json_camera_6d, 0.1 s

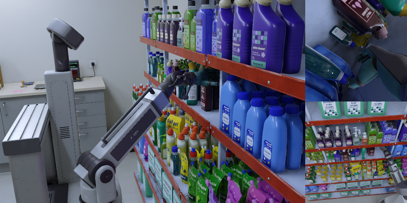R 328 -92 1457, 94 13 -31, 33 -26 91, 65, tips 15 7 122, 21 87 123, 4 89 123, -12 87 119, -28 89 104. Base. Camera 832, -4 -96 -27
{"arm": {"position": [0.328, -0.092, 1.457], "rotation": [-0.037, 0.957, 0.288, 0.334, -0.259, 0.906], "gripper": 0.065, "thumb": [0.015, 0.007, 0.122], "index": [0.021, 0.087, 0.123], "middle": [0.004, 0.089, 0.123], "ring": [-0.012, 0.087, 0.119], "little": [-0.028, 0.089, 0.104]}, "base": [0.000, 0.000, 0.000]}

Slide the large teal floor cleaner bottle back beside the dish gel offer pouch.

{"arm": {"position": [0.334, -0.091, 1.451], "rotation": [-0.036, 0.957, 0.287, 0.338, -0.259, 0.905], "gripper": 0.060, "thumb": [0.015, 0.010, 0.122], "index": [0.021, 0.083, 0.123], "middle": [0.004, 0.084, 0.123], "ring": [-0.012, 0.083, 0.119], "little": [-0.028, 0.088, 0.105]}, "base": [0.000, 0.000, 0.000]}
